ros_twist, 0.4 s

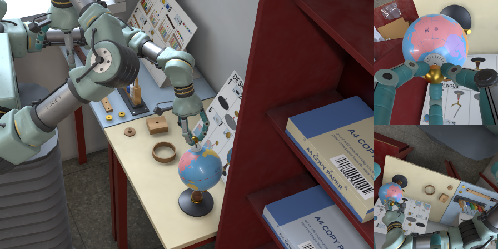R 252 6 611, 0 0 -100, 0 100 0, 142, tips 0 -82 147, 71 41 147, -71 41 147. L 598 -66 279, 14 -37 -92, -39 83 -40, 19, tips 0 16 146, 16 -9 147, -16 -10 147. Base. Camera 164 -1197 1533, 24 67 -70, 96 -28 7

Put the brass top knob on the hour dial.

right_twist: {linear: {x: 0.000, y: 0.000, z: 0.000}, angular: {x: 0.00, y: 0.00, z: 0.00}}
right_gripper: {position: 0.142}
right_thumb: {thumb_x: 0.000, thumb_y: 0.000, thumb_z: 0.000}
right_index: {index_x: 0.000, index_y: 0.000, index_z: 0.000}
right_middle: {middle_x: 0.000, middle_y: 0.000, middle_z: 0.000}
left_twist: {linear: {x: 0.005, y: -0.010, z: -0.021}, angular: {x: 0.00, y: 0.00, z: 0.00}}
left_gripper: {position: 0.004}
left_thumb: {thumb_x: 0.000, thumb_y: 0.000, thumb_z: 0.000}
left_index: {index_x: 0.000, index_y: 0.000, index_z: 0.000}
left_middle: {middle_x: 0.000, middle_y: 0.000, middle_z: 0.000}
cmd_vel: {linear: {x: 0.000, y: 0.000}, angular: {z: 0.000}}
